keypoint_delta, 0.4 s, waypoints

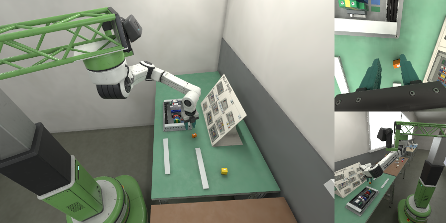R 80 797 703, 0 100 0, 96 0 27, 41. Base. Camera 877, -6 68 73, 100 9 0

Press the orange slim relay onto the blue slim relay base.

R526520470502499494499500504 B500500500
